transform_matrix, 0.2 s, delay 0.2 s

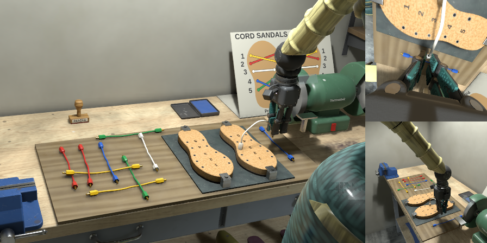R 684 -513 943, 0 -1 -100, 97 -26 1, 13. Camera -191 627 1652, 67 -58 -46, -62 -78 8
matrix: 0.259 0.966 0.004 0.684 0.966 -0.259 -0.014 -0.513 -0.012 0.008 -1.000 0.943; gripper: 0.013

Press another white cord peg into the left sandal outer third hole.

matrix: 0.264 0.960 0.099 0.684 0.911 -0.281 0.300 -0.480 0.316 0.011 -0.949 0.936; gripper: 0.000
